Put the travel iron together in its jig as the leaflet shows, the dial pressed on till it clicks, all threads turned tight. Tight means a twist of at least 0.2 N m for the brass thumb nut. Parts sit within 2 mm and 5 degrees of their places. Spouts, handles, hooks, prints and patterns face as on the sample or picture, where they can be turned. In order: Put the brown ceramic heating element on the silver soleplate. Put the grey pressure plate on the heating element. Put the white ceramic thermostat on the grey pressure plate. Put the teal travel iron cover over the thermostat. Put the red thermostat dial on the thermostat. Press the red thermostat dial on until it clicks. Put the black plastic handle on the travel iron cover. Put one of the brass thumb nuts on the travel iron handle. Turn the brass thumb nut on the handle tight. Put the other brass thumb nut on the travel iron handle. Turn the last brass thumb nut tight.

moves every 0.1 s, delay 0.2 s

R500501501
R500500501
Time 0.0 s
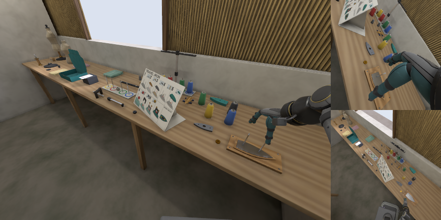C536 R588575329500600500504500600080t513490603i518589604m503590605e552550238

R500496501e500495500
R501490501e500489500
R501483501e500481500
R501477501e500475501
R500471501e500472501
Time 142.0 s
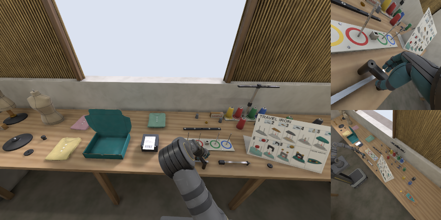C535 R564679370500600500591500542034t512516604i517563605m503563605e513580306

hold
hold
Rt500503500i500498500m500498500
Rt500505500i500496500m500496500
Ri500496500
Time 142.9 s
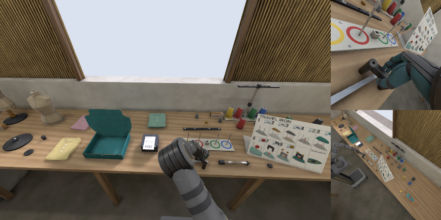C535 R564680370500600500591500542025t513521604i517558605m503558605e513581307

Rt500504500i500496500m500496500
Rt500499500i500501500m500498500
Rt501510497i500494498m500498499
Rt502521492i500487495m500495497
Rt503529487i499482493m500492496
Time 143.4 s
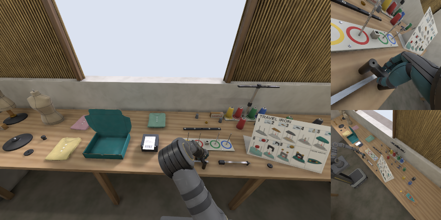C535 R564680370500600500591500542019t513523605i517555605m503555605e513581307

Rt503527488m501491496
Rt503526489i499482493
R501500500
R501492500
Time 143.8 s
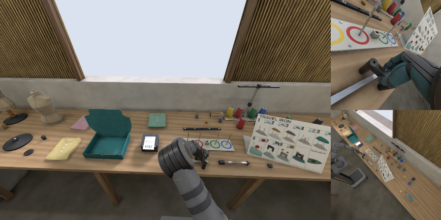C535 R564680370500600500591500542015t513527604i516554605m503555604e513581307

R501482498
R502470493
R502462485
R503463470
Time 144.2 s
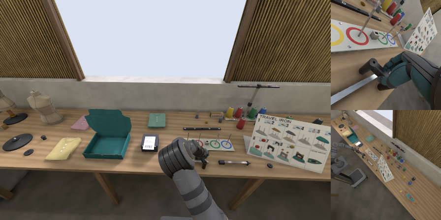C535 R564679370500600500591500542015t513526604i516554605m504554604e513579306

R503468457
R504475452
R503481456
R503487466
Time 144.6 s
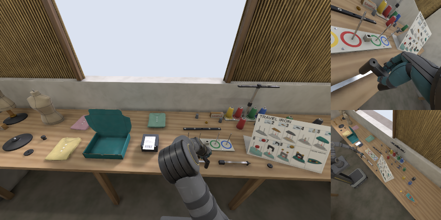C535 R564667363500600501591500542015t513526604i516554605m504554604e514570297

R502491476
R502495486
hold
hold
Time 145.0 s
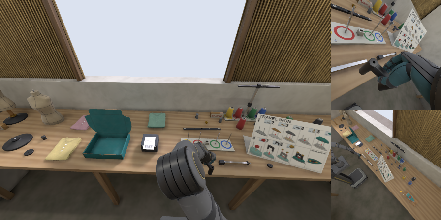C535 R565662351500600500591500542015t513526604i516554605m504554604e513563287

hold
hold
B500499500
B500496500
B500491500
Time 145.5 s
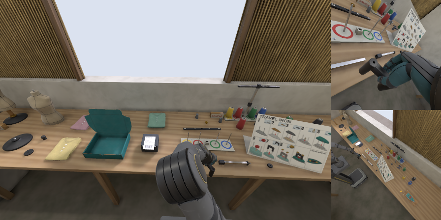C535 R565661350500600500591500542015t513526604i516554605m504554604e513562286

B500485500
B500479500
B500474500
B500469500
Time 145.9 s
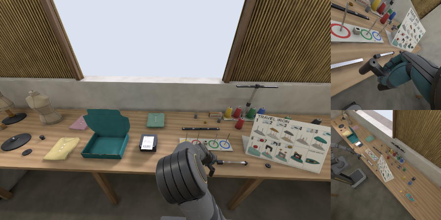C536 R562666346500600500591500542015t513526604i516554605m504554604e509568282

B500464500
B500459500
R501501500 B500454500
B500450500
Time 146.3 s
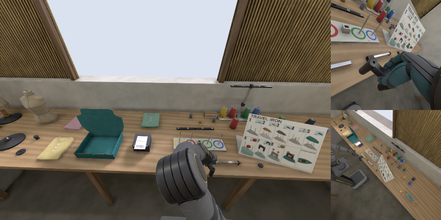C536 R566663347500600500591500542015t513526604i516554605m504554604e512565283

B500446500
B500443500
B500439500
B500435500
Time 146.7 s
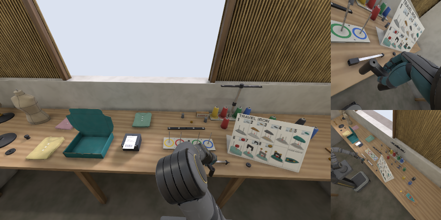C536 R566668347500600500591500542015t513526604i516554605m504554604e511569284

B500431500
B500429500
B500427500
B499425500
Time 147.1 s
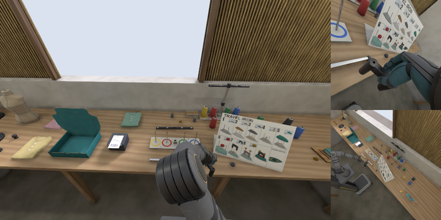C536 R563667346500600500591500542015t513526604i516554605m504554604e507568282

B499422500
B500421500
B500420500
B500420500
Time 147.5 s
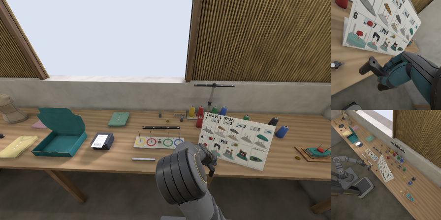C536 R566662349500600500590500543015t513526604i516554605m504554604e511564285

B500419501
B500419501
B500419500
B500420500
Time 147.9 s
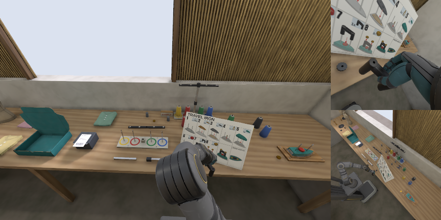C537 R562665342500600500591500542015t513526604i516554605m504554604e506566279

B500421500
B500422500
B500424500
B500426500
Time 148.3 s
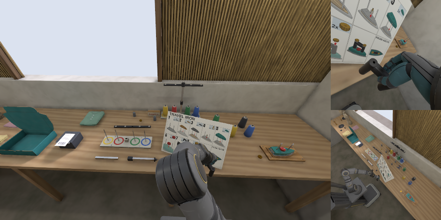C537 R565666344500600500591500542015t513526604i516554605m504554604e509568280

B500428500
B500431500
Rt502525489m499490496 B500434500
B499438500
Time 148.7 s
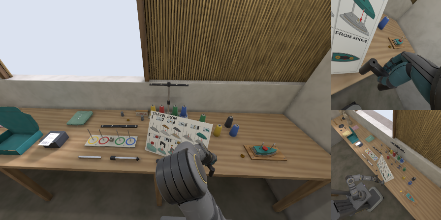C537 R561666347500600500590500543015t513526604i516554605m504554604e506567282

B499442500
Rm501492497 B500446500
B500449500
B500454500
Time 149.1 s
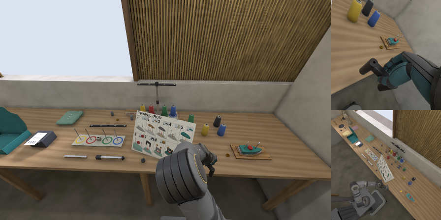C536 R563666347500600500591500542015t513526604i516554605m502554604e509567283

B500458500
B500463500
B500468500
B500474500
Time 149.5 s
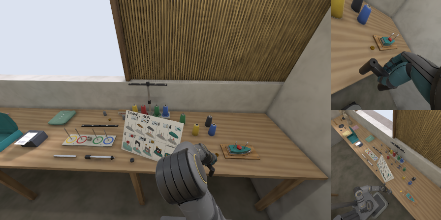C536 R560663347500600500591500542015t513526604i516554605m503554605e507565283

B500479500
B500484500
B500489500
B500494500
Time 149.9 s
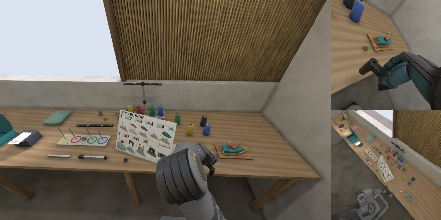C537 R562666347500600500591500542015t513526604i516554605m503554605e510567283

hold
hold
R505498511500496500500
R512495523500491500500
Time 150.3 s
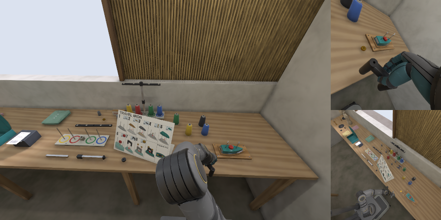C536 R558662343500600500591500542015t513526604i516554605m503554605e507563279

R521490538500485500500
R528487549501479500500
R536484558501474500500
R543481563501471500500
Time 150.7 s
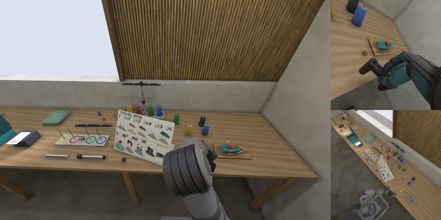C536 R562660350500600500586500551015t513526604i516554605m503554605e511562282

R550479563502469500500
R556476560502467500500e584501516
R561475553503466500500t501525489m500491496e587507509
R566474546503465500500e588514504
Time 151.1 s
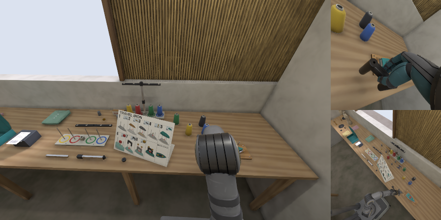C536 R574655368500600499567500574015t513526604i516554605m503554605e529561290

R571473538503464500500
R577471531503463501500
R576475521503464501500
R569484510504469502500
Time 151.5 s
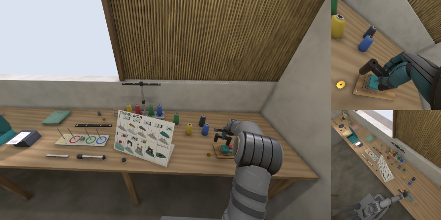C536 R593648382500600500536500593015t511526604i516554605m502554604e554564293

R552497502503477501500
R532509499
R515514499
R505511500501498500500
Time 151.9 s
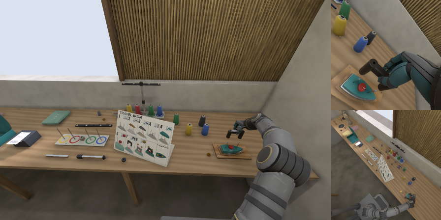C537 R614649392498600502505498600015t511526604i516554605m502554604e578583299

hold
R500503499
hold
hold
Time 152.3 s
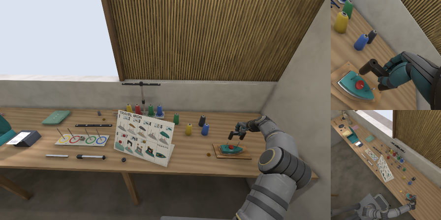C536 R615646386499600503502497600015t511526604i516554605m502554604e580581293

hold
R500502500
R500504500
R499507500
R499508500
R499509500500501501500
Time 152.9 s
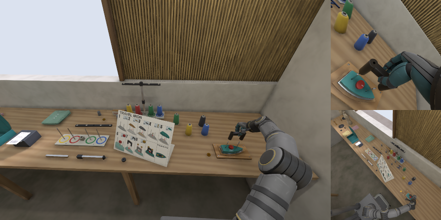C536 R615646386498600503502497600015t511526604i516554605m502554604e580581293

R500508500
R500508500
R500508500
R499509500
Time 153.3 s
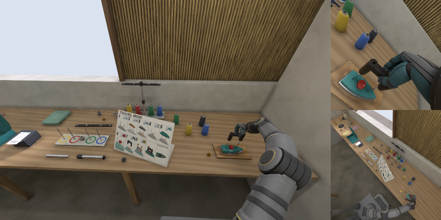C536 R615648386498600503503497600015t511526604i516554605m502554604e580582293

R499509500
R499509500
R500509500
R500509500
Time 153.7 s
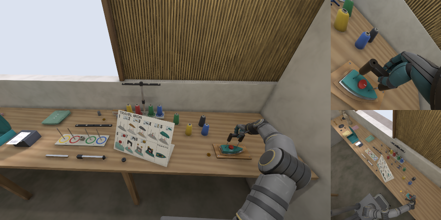C536 R615651386498600503503497600015t511526604i516554605m502554604e581583293

R500509500
R500508500
R500508500
R500508500
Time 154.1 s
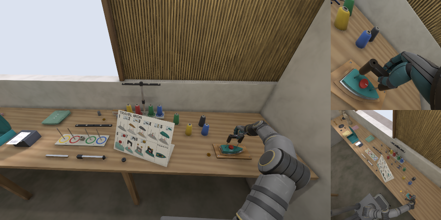C536 R615653386498600503503497600015t511526604i516554605m502554604e581584294

R499509500
R499508500
hold
hold
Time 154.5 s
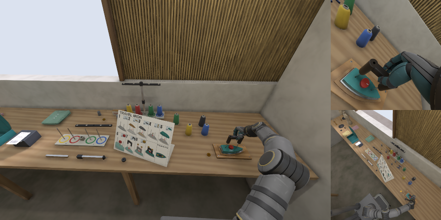C536 R615656386498600503503497600015t511526604i516554605m502554604e582585294

hold
hold
R500506500
R500513500
R500523500
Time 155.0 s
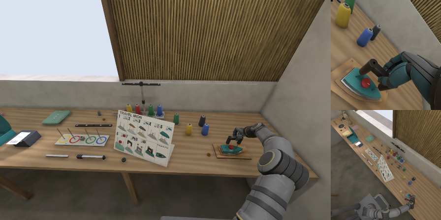C536 R615657386498600503503497600015t511526604i516554605m502554604e582585294

R500530500500500501500
R500531499
R501528500
R500522499500501500500
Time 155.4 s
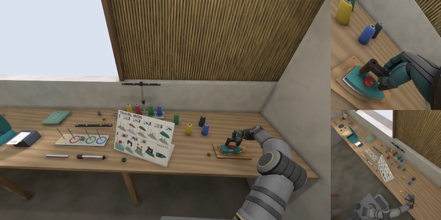C536 R615663386497600503503497600015t511526604i516554605m502554604e583588295

R500515500
R500509500
hold
hold
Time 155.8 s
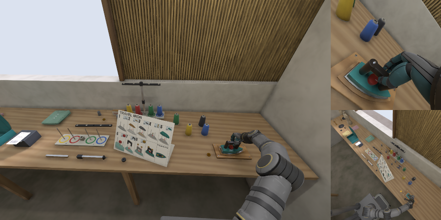C536 R615670386497600503504497600015t511526604i516554605m502554604e584592295

hold
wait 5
R499502500t501513496i501491497m501495498
Rt501500500i500499500m500499500
Rt500499500i500501500m500501500
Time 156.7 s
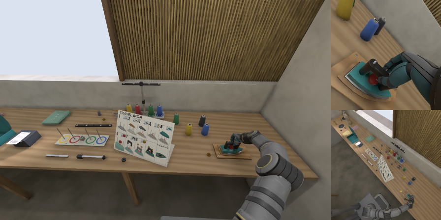C536 R615670386497600503504497600015t511526604i516554605m502554604e584592296

Rt500499500i499502500m500502500
Rt500499500i500502500m500502500
Rt500498500i500502500m500503500
Rt500491500i500507500m500506500
Rt501492500i501506500m501505500
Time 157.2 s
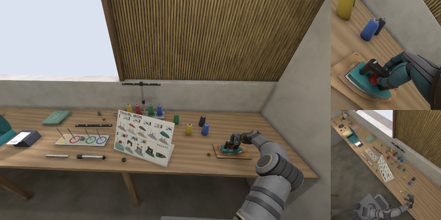C536 R615670386497600503504497600020t511524604i516557605m502557605e584592296

Ri501504500
Rt501498500
R500497500
R500490500
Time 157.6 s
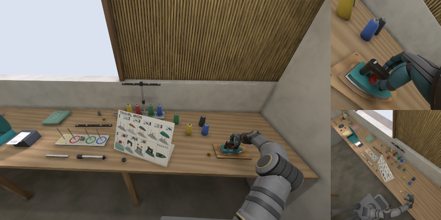C536 R615670386497600503504497600033t512516604i517562605m503562605e584592296

R500483500
R500476500
R500475500
R500479500
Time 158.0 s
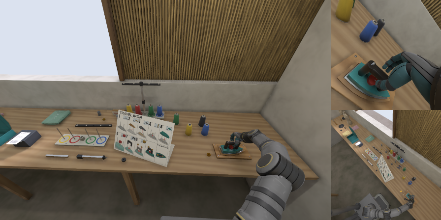C536 R615667386497600504504497600034t512516604i517562605m503562605e584591295

R500485500
hold
hold
hold
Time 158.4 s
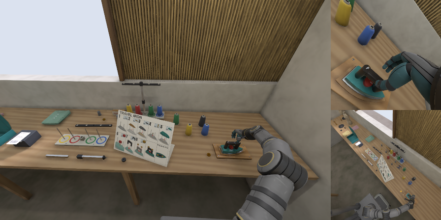C536 R615661386497600503504497600034t512516604i517562605m503562605e583587294

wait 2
Rt500497501i500504501m500497499
Rt500489502i498513502m501486490
Rt501480501i497521500m501475473
Rt501478499i496522498m502479465
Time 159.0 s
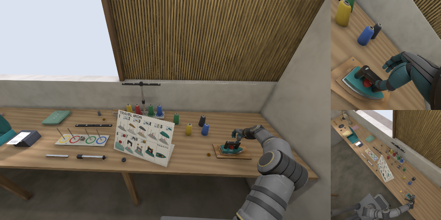C536 R615660386497600503504497600035t512514605i517564606m503561604e583587294

Rt500483497m501489469
Rm501498486
Rt500496499m500498494
Rm500500497
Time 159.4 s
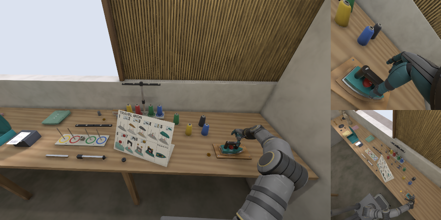C536 R615660386497600503504497600058t513492604i513588604m505537567e583587294

hold
hold
R500490500t500502501i500493502m500500499
R500478500t500508501i500488501
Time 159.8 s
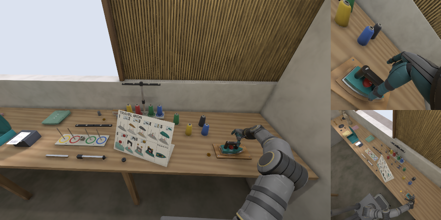C536 R615660386497600503504497600060t513490603i513589604m505537563e583587294

R500462500t500512501i500485501
R500450500t500512501i500488500
R500438500i500496500
R500431500t500506499i500495500
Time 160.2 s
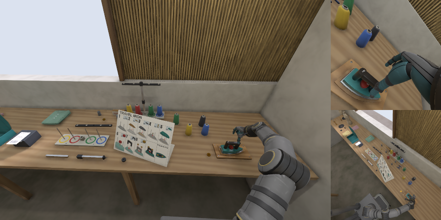C536 R615653386497600504504497600046t513497604i513575605m505537563e582584294

R500434500t500503498
R500443500t500503499i499500500
R499457500t500505500i500491499m500500499
R499470500t500501500i500499500m501500500
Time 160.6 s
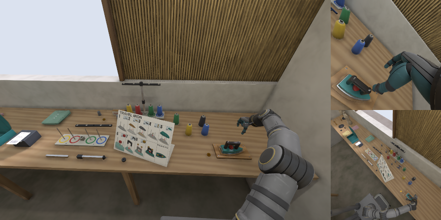C536 R615633386497600504504497600035t513506605i513569605m505537563e578578292

R500482500t500503500i500497500m501500500
Ri500503500m500500501
Rm499500500
hold
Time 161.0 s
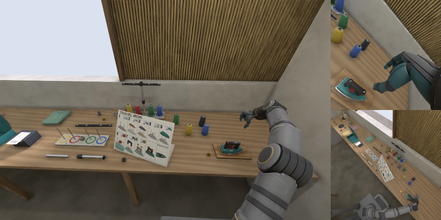C536 R615623386497600504504497600030t513509605i513567605m506537562e576576292

hold
hold
B501502500
B502508500
B503514500
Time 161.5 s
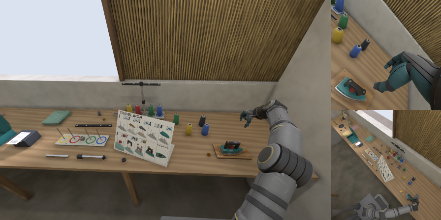C536 R615623386497600503504497600030t513510605i513568605m505537562e576576292

B504521500
B506526500
B508533500
B509538501
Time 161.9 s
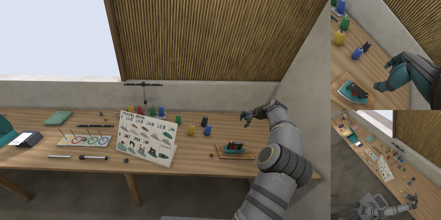C537 R619627394497600504504497600030t513510605i513568605m505537562e581580300

B510543501
B511548501
R499501500 B512553500
B513557500
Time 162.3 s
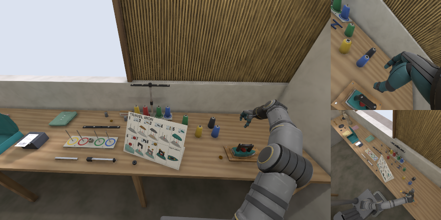C537 R617623385497600504505497600030t513510605i513568605m505537562e579576291

B514561500
B515565501
B515569501
B516571501
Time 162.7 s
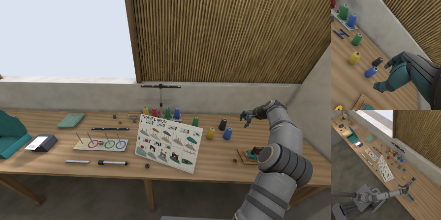C536 R611626391497600503504497600030t513510605i513568605m505537562e576580296

B517573500
B517575500
B517577500
B518578501
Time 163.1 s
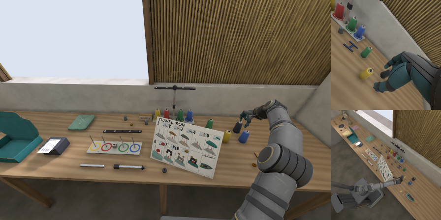C537 R611628389497600503504497600030t513510605i513568605m505537562e576581294

B518578501
B518578501
B517577501
B517576501
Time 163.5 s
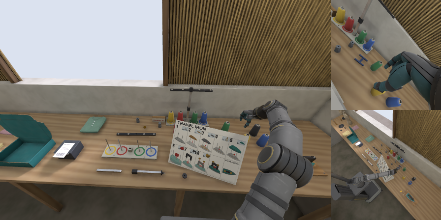C536 R612627389497600503505497600030t513510605i513568605m505537562e577581295

B517575500
B517573500
B516570501
B515567501
